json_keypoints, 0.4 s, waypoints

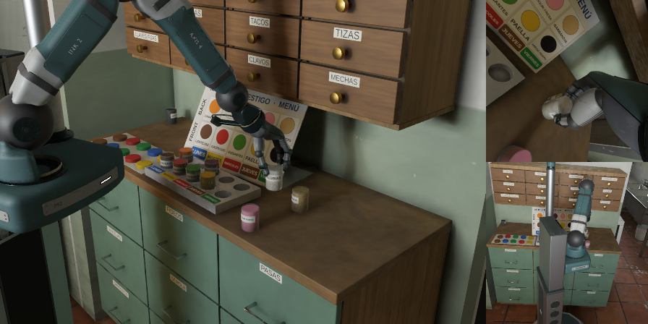R 380 470 980, 20 -7 -98, 32 95 0, 37, tips 15 22 124, 22 74 125, 4 74 125. Base. Camera 893 -644 1500, -44 81 -38, 88 47 0
{"arm": {"points": [356.3, 478.2, 1097.6, 371.2, 442.7, 980.4, 389.7, 497.1, 980.3], "thumb": [15.4, 21.6, 124.1], "index": [21.6, 74.3, 125.5], "middle": [4.3, 73.8, 125.0]}, "base": [0.0, 0.0, 0.000]}

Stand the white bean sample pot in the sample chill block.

{"arm": {"points": [254.0, 510.0, 1107.9, 275.8, 485.4, 990.5, 281.9, 527.3, 990.5], "thumb": [17.4, 49.0, 115.6], "index": [20.8, 54.7, 120.4], "middle": [4.3, 65.3, 122.5]}, "base": [0.2, 0.0, 0.000]}
